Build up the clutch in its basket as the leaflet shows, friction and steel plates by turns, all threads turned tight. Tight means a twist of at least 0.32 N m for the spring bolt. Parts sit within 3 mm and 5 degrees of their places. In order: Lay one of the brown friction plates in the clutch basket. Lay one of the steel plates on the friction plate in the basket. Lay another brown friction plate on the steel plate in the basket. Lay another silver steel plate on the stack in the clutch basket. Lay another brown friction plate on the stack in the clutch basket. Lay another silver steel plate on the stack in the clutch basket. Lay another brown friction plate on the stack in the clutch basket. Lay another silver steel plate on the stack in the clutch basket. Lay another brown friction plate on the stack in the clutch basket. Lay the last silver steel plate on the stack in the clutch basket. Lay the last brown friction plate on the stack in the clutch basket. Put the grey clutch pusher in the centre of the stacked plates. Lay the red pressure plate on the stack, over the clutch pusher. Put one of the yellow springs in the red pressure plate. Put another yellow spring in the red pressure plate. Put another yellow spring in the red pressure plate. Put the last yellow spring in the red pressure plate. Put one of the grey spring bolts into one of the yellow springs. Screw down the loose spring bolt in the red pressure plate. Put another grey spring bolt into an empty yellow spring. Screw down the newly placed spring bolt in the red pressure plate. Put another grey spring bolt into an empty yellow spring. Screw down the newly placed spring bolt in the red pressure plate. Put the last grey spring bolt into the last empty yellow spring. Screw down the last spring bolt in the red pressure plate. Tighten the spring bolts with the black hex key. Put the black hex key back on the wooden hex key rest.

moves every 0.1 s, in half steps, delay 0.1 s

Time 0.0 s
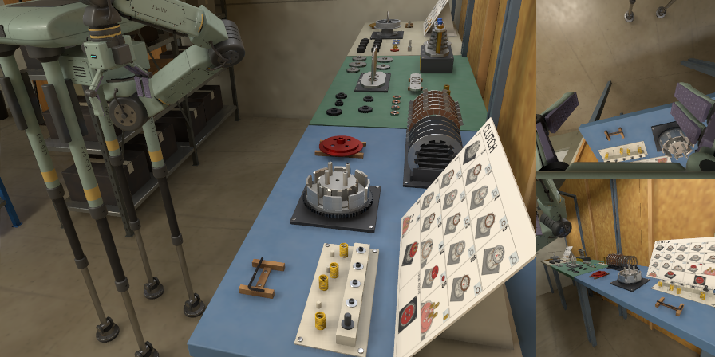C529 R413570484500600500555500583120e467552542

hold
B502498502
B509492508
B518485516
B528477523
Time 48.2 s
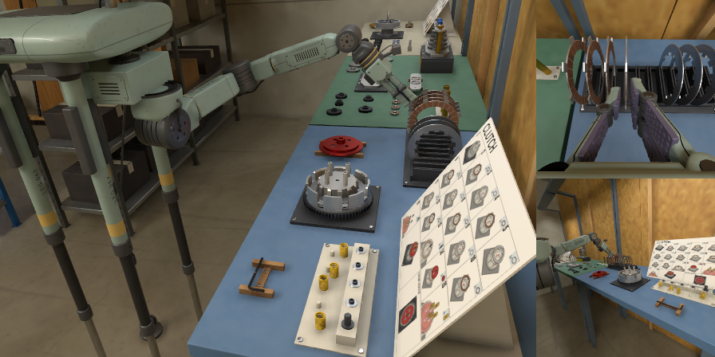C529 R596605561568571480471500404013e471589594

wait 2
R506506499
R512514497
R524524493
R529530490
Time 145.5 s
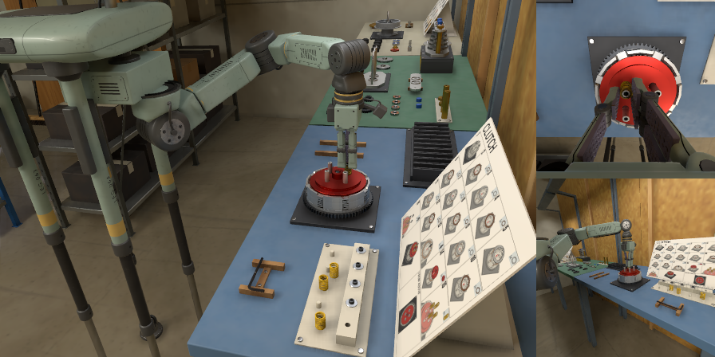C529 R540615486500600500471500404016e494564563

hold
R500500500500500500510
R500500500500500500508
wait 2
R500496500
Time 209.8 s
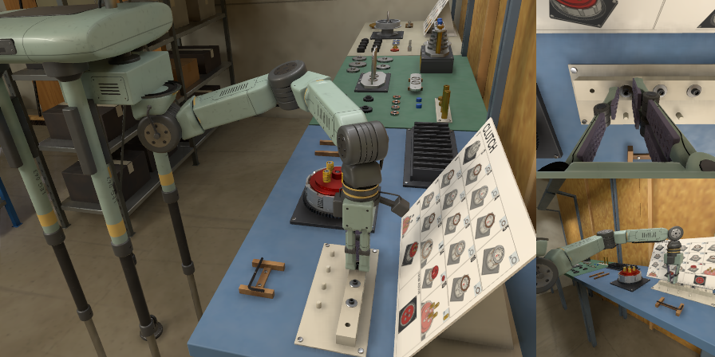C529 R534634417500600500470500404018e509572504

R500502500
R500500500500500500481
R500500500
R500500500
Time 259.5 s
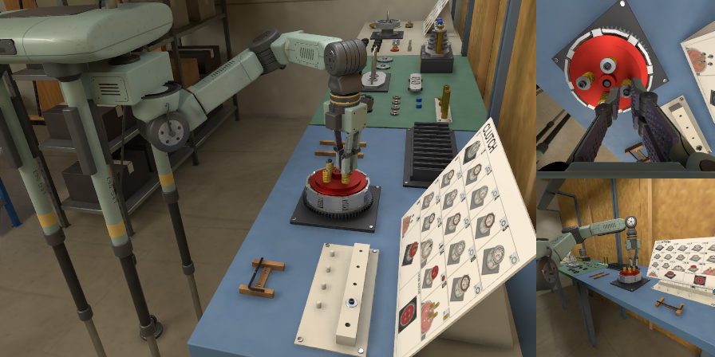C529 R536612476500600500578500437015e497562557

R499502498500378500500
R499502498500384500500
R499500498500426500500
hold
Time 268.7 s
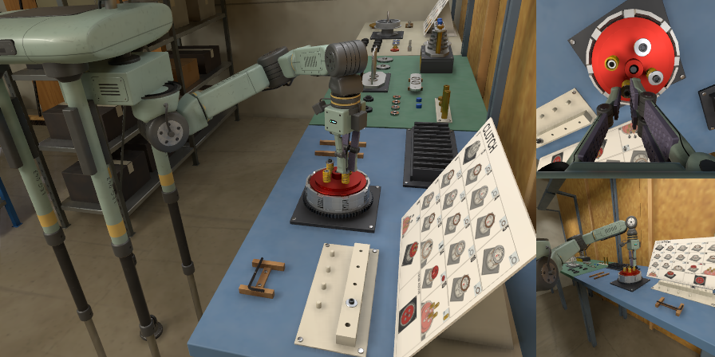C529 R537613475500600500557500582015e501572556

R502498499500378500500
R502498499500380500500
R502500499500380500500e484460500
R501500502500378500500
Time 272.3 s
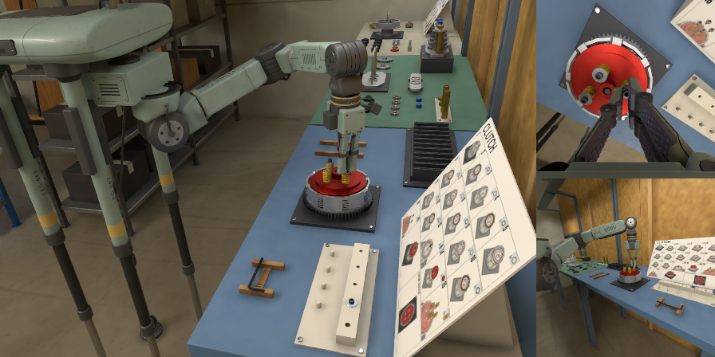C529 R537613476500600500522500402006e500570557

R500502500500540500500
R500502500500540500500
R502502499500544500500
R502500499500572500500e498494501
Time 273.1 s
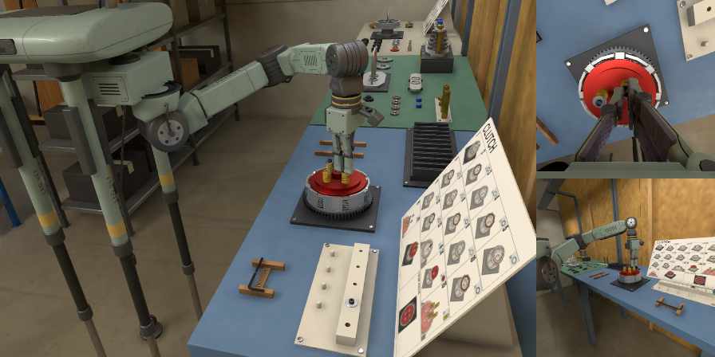C529 R537613476500600500423500436005e500571556

R501502497500618500500e499496498
R501502497500590500500
R502500499500558500500
R502500499500542500500
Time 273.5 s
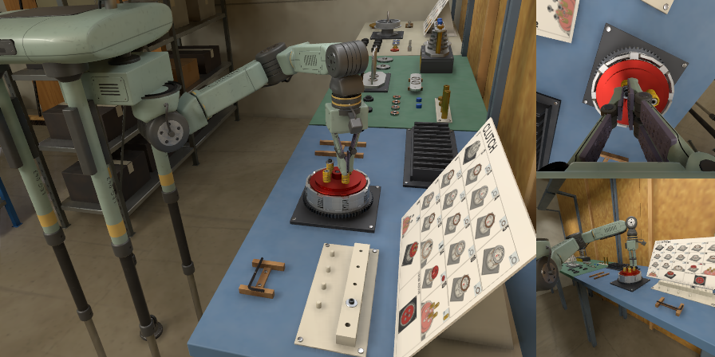C529 R537613476500600500400500498005e501572556

R502500499500540500500
R501500497500540500500
R501500497500546500500e495488503
R501500497500572500500e493484504
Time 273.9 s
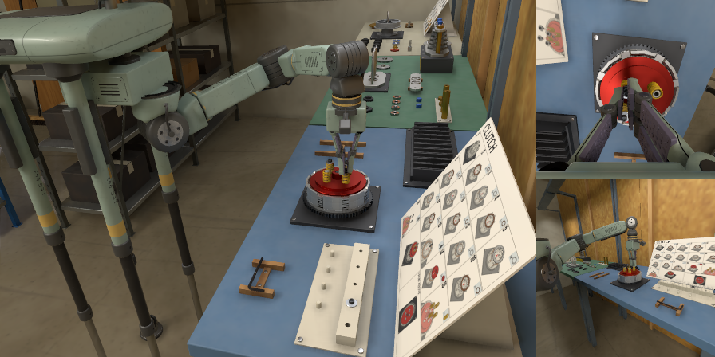C529 R537613476500600500406500534005e501572556

R501500497500602500500
R499500498500618500500e500500500
R499500498500622500500e498498501
R500500500500476500500e502504499
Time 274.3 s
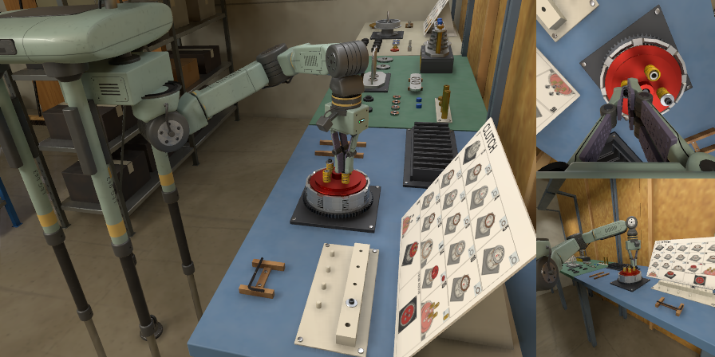C529 R537613475500600500453500588007e501571556

hold
R502502499500446500500
R500502500
hold
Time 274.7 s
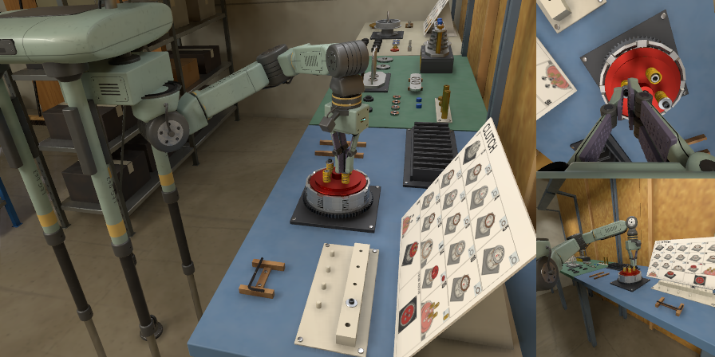C529 R537613476500600500427500568005e501572555

R500502500500502500513
hold
hold
hold
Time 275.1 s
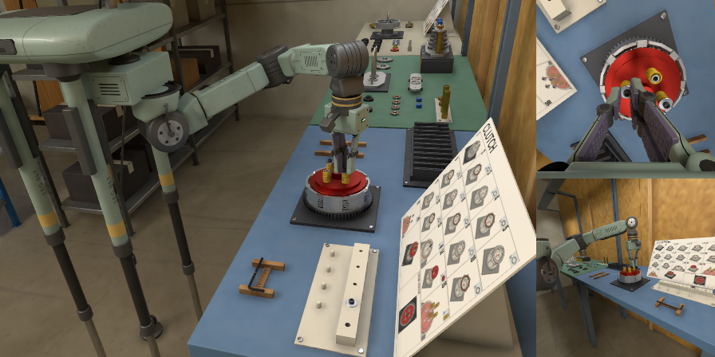C529 R537613475500600500428500569019e501572555

R500498500
R500492500
R501484497500498500500
R498476489500490500500
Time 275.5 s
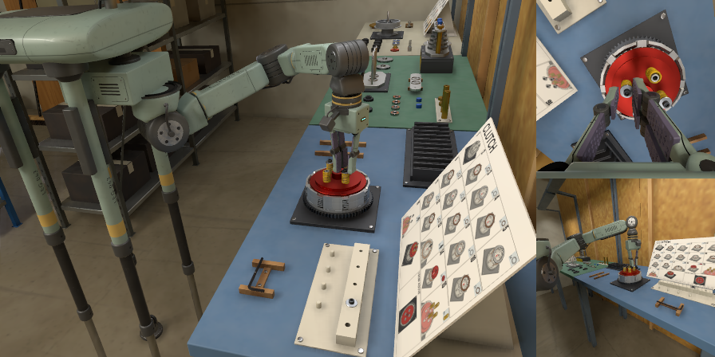C529 R537611475500600500427500569019e501571555

R497472474500480500500
R493476448500464500500
R488484424500448500500
R486498404500432500500
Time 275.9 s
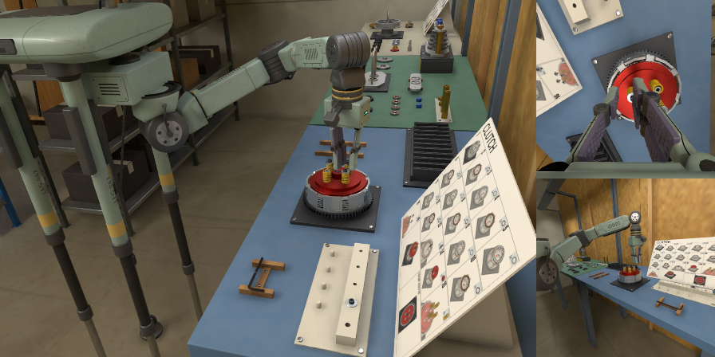C529 R535606463500600501410500543019e503566546

R486512392500420500500
R484526385499416498500
R485530386499416498500
R486532388499416498500
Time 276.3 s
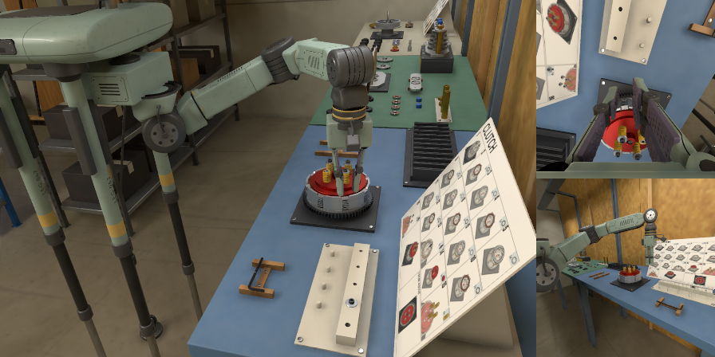C529 R532611439499600501401500483019e506562526

R486534388499416498500
R485534386499416498500
R484534389499418498500
R483536387497416499500
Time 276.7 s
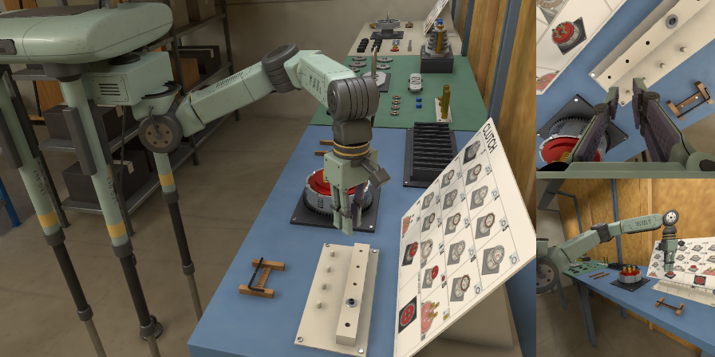C529 R529618415499600501429500430019e506563504

R486538392497422499500
R489538405499434498500
R489536421499448498500
R493530444499468498500
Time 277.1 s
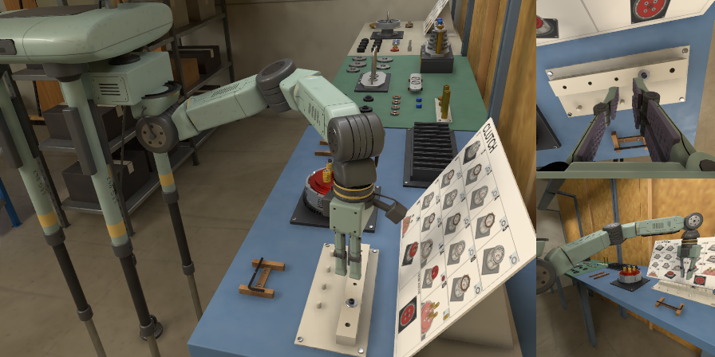C529 R527625398499600501464500407019e502568484

R497520467499484498500
R499510487
R500504496
hold
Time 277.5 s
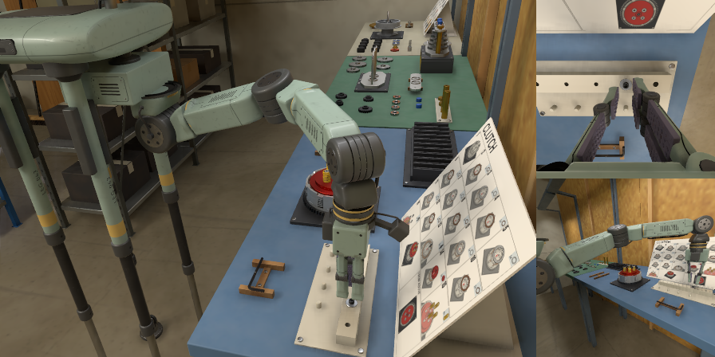C529 R526628393500600500470500405019e500570479

hold
R503508501
R503516501
R503526501
R501530502499498498500
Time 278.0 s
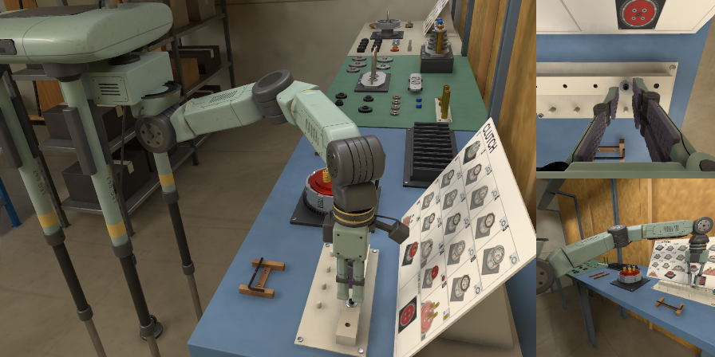C529 R527630393500600500470500405019e501571480

R501524502
R501514502
hold
hold
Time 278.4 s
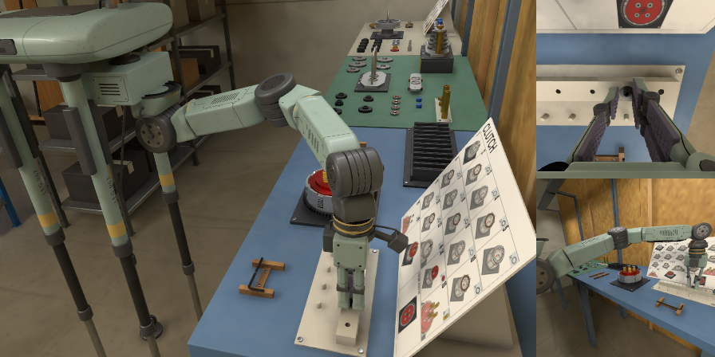C529 R527634394501600500471500404019e502572481

R500500500500500500481
hold
hold
hold
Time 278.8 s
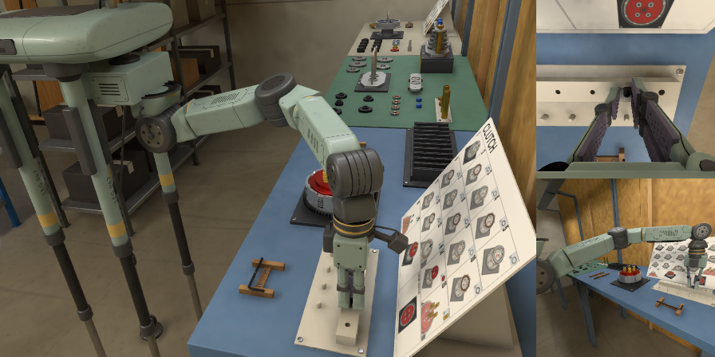C529 R527634394501600500471500404009e502572481

hold
hold
hold
hold
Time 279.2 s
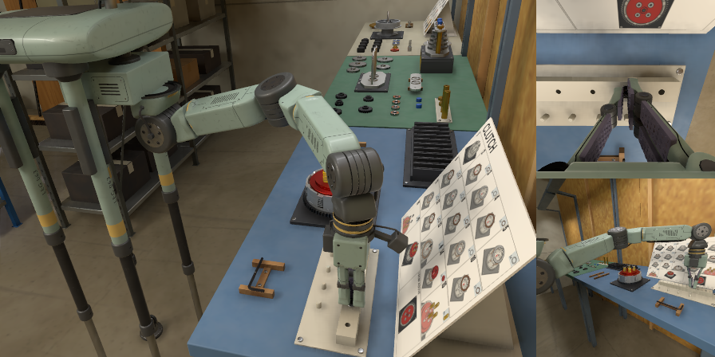C529 R527634394501600500471500404005e502572481

R500496500
R500490500
R500478500
R500468500
R500462504500498500500
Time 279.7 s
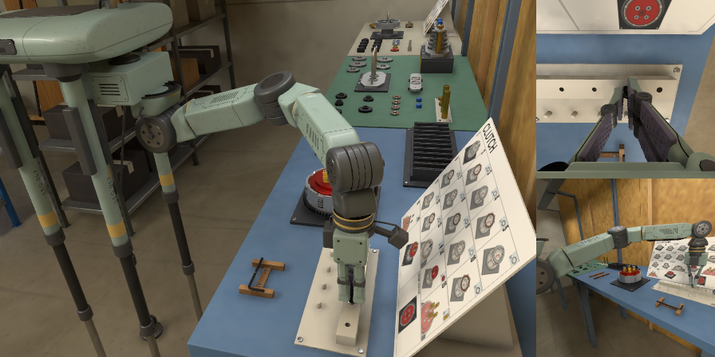C529 R527630394501600500471500404005e501570480

R500458512500492500500
R501458534500480500500
R499462558501464502500
R499464586501446502500e524480588
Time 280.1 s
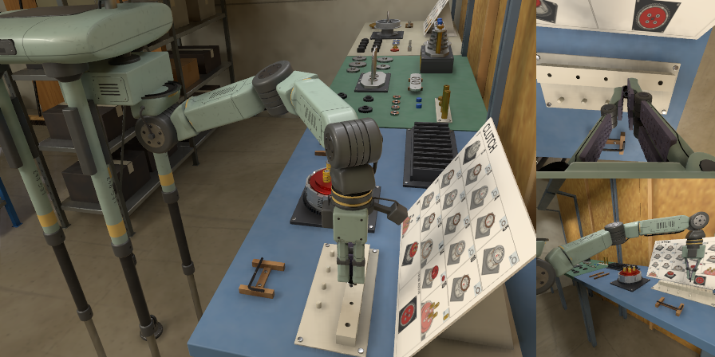C529 R527621400501600500486500401005e502564488

R499468605501434502500e531500609
R500470618499426503500e527500621
R500470623501422502500e515496621
R501470625501420502500e501486617
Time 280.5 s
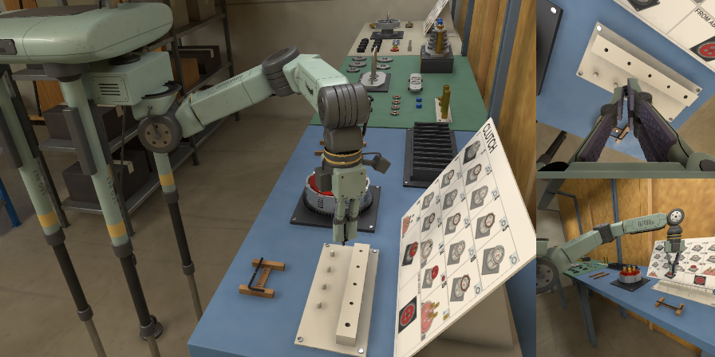C529 R526614427501600499543499410005e507563512

R501470625502422503500e496496616
R500470623502422503500e487496612
R499472626501420502500e473482613
R498478624501422502500e461472611
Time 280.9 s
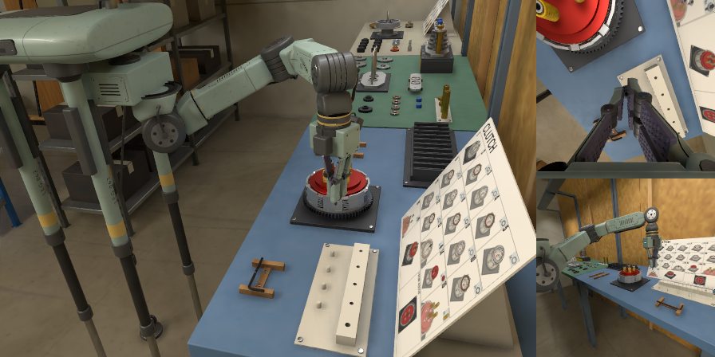C529 R526609450501600499581499441005e503560537

R500486623501422502500e453474606
R501496613502428503500
R500504595502440503500e460500579
R498506568501458502500e481522555
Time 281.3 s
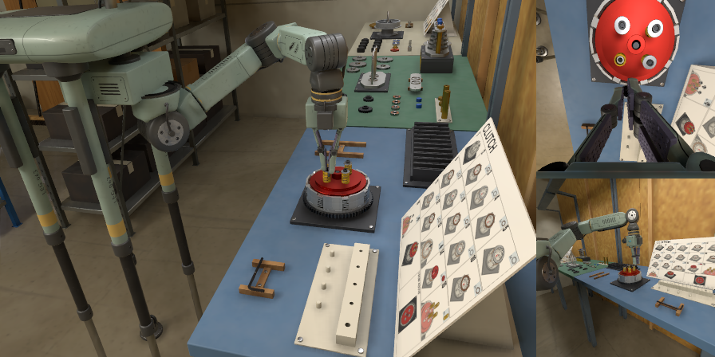C529 R526607473500600499599500488004e493557557

R500506544501472502500e490522538
R500502521
R501500506500496500500
hold
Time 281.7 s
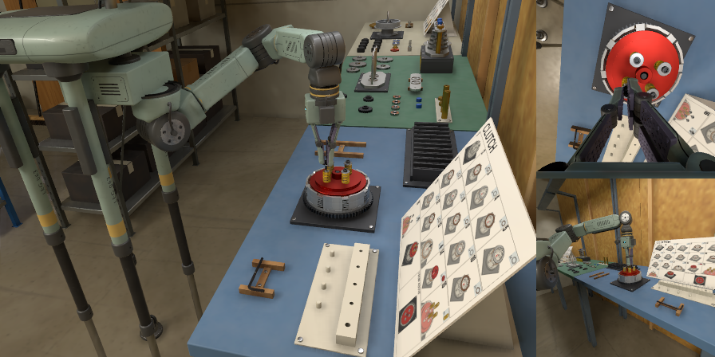C529 R525608479500600500600500500004e492560562

hold
hold
R500502500
R500504500
R500508500
